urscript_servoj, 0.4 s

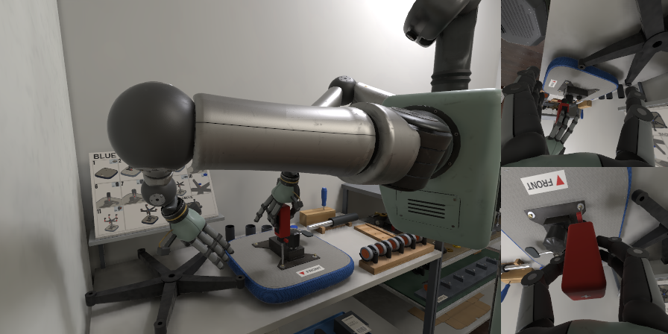R joints 116 3 -116 110 -68 1 126, 490 -3 234, 29 -10 -95, 37 93 2, 35, tips 0 -27 144, 23 24 146, 0 26 146, -23 79 145. L joints 110 67 -122 102 -51 28 -42, 523 291 223, 7 -54 -84, 99 13 0, 126, tips 0 76 145, 23 -74 147, 0 -74 147, -23 -74 147. Torso joints 628. Base. Camera -57 690 568, 69 -70 -17, -71 -70 -2
servoj([2.0292, 0.0460, -2.0326, 1.9183, -1.1847, 0.0227, 2.2040]) # right
rq_move(183) # right
set_thumb([0.000, -0.027, 0.144]) # right
set_index([0.023, 0.024, 0.146]) # right
set_middle([0.000, 0.026, 0.146]) # right
set_ring([-0.023, 0.079, 0.145]) # right
servoj([1.9183, 1.1696, -2.1333, 1.7790, -0.8887, 0.4939, -0.7324]) # left
rq_move(0) # left
set_thumb([0.000, 0.076, 0.145]) # left
set_index([0.023, -0.074, 0.147]) # left
set_middle([0.000, -0.074, 0.147]) # left
set_ring([-0.023, -0.074, 0.147]) # left
set_torso([0.628])
set_base([0.000, 0.000, 0.0000])

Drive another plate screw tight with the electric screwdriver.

servoj([2.0210, 0.0445, -2.0379, 1.9174, -1.1799, 0.0161, 2.2046]) # right
rq_move(214) # right
set_thumb([0.000, 0.002, 0.132]) # right
set_index([0.023, 0.002, 0.138]) # right
set_middle([0.000, 0.001, 0.137]) # right
set_ring([-0.023, 0.080, 0.145]) # right
servoj([1.9184, 1.1689, -2.1332, 1.7780, -0.8890, 0.4948, -0.7325]) # left
